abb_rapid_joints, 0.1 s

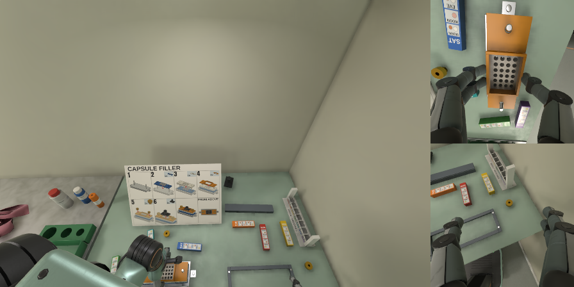R joints -55 5 139 -1 -41 96, 296 -247 162, 68 0 -73, 0 -100 0, 126, tips 0 -75 146, 12 74 147, -12 74 147. L joints -41 5 128 3 -87 24, 201 251 64, 1 1 -100, -93 -36 -1, 53, tips 0 39 145, 12 -31 147, -12 -32 147. Torso joints 915. Base. Camera 128 26 823, 70 24 -67, 32 -95 0
T_ROB_R: MoveAbsJ [-54.7,5.4,138.9,-1.1,-41.3,96.0], vmax, fine, tool0;
T_ROB_R: g_MoveTo 126.1;
T_ROB_R: Set_thumb [0.0,-74.9,145.6];
T_ROB_R: Set_index [11.5,73.7,146.7];
T_ROB_R: Set_middle [-11.5,73.7,146.7];
T_ROB_L: MoveAbsJ [-40.7,4.6,128.2,3.2,-86.7,24.2], vmax, fine, tool0;
T_ROB_L: g_MoveTo 53.2;
T_ROB_L: Set_thumb [0.0,38.7,145.0];
T_ROB_L: Set_index [11.5,-31.5,146.5];
T_ROB_L: Set_middle [-11.5,-31.9,146.6];
Set_torso [915.1];
Set_base [0.0,0.0,0.0];

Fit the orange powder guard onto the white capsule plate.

T_ROB_R: MoveAbsJ [-54.7,5.3,139.0,-1.1,-41.4,95.9], vmax, fine, tool0;
T_ROB_R: Set_index [11.5,73.6,146.8];
T_ROB_R: Set_middle [-11.5,73.6,146.8];
T_ROB_L: MoveAbsJ [-40.8,4.6,128.6,3.1,-87.0,24.2], vmax, fine, tool0;
T_ROB_L: g_MoveTo 56.6;
T_ROB_L: Set_thumb [0.0,40.7,145.0];
T_ROB_L: Set_index [11.5,-34.4,146.5];
T_ROB_L: Set_middle [-11.5,-34.9,146.6];
